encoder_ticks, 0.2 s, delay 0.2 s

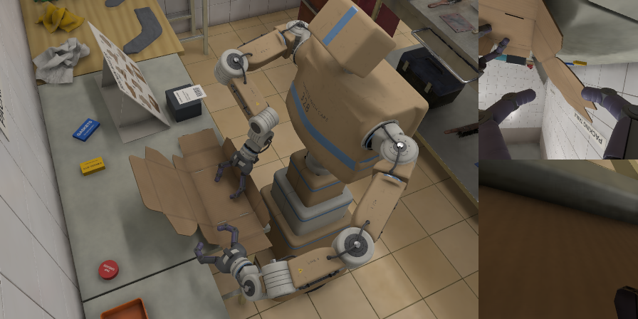R joints 96 -9 -116 103 -69 -39 100, 410 -6 17, 59 15 -79, -24 97 0, 70, tips 0 -44 145, 0 43 145. L joints 73 38 -76 50 -47 51 -42, 548 191 118, 21 -92 -33, 94 28 -18, 57, tips 0 37 133, 0 -36 134. Torso joints 481. Base. Camera 728 680 1189, -28 -53 -80, -91 42 5
3140,1944,731,3224,1265,1607,3182,70,0,-44,145,0,43,145,2883,2480,1181,2622,1513,2629,1568,57,0,37,133,0,-36,134,481,0,0,2048

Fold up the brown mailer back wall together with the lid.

3127,1944,721,3209,1284,1607,3163,69,0,-40,145,0,45,146,2884,2479,1180,2620,1513,2630,1569,126,0,102,126,0,-102,128,481,0,0,2048
